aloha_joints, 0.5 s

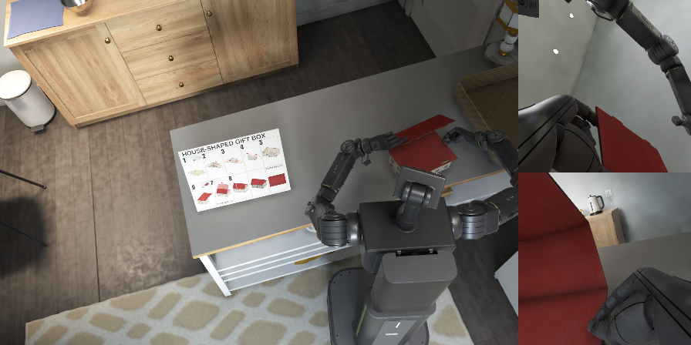R joints 48 62 -63 69 145 -49 -21, 558 -307 836, -12 82 -55, 99 14 0, 0, tips 16 32 104, 15 43 103, 5 37 62, -8 34 54, -18 33 49. L joints 34 10 -37 78 -39 59 37, 508 -96 962, 39 -92 0, 63 27 -73, 42, tips 13 -2 105, 12 -77 106, 5 -37 63, -8 -34 56, -18 -33 50. Torso joints 647. Base. Camera -514 307 2518, 50 9 -86, -2 -99 -12
[0.589, 0.172, -0.646, 1.361, -0.676, 1.033, 0.652, 0.52, 0.013, -0.002, 0.105, 0.012, -0.077, 0.106, 0.005, -0.037, 0.063, -0.008, -0.034, 0.056, -0.018, -0.033, 0.050, 0.838, 1.075, -1.093, 1.205, 2.537, -0.847, -0.370, 0.00, 0.016, 0.032, 0.104, 0.015, 0.043, 0.103, 0.005, 0.037, 0.062, -0.008, 0.034, 0.054, -0.018, 0.033, 0.049, 0.647, 0.000, 0.000, 0.000]

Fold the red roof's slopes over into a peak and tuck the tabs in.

[0.604, 0.234, -0.737, 1.480, -0.885, 1.060, 0.427, 0.52, 0.013, -0.003, 0.105, 0.013, -0.076, 0.105, 0.005, -0.037, 0.062, -0.008, -0.034, 0.056, -0.017, -0.033, 0.050, 0.835, 1.067, -1.097, 1.196, 2.533, -0.844, -0.376, 0.00, 0.013, 0.030, 0.105, 0.013, 0.049, 0.105, 0.005, 0.037, 0.061, -0.008, 0.034, 0.054, -0.018, 0.033, 0.049, 0.647, 0.000, 0.000, 0.000]
